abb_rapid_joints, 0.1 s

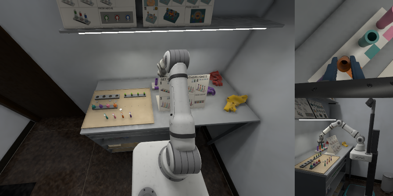R joints 2 52 78 -26 34 -122, 771 -83 104, 30 -26 -92, -65 -76 0, 27. Torso joints 583. Base. Camera 0 145 759, 63 -4 -77, -7 -100 0
MoveAbsJ [2.3,52.0,78.3,-26.1,34.1,-121.8], vmax, fine, tool0;
g_MoveTo 26.6;
Set_torso [582.9];
Set_base [0.0,0.0,0.0];

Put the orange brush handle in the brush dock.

MoveAbsJ [2.3,52.0,78.2,-26.1,34.1,-121.8], vmax, fine, tool0;
g_MoveTo 45.6;
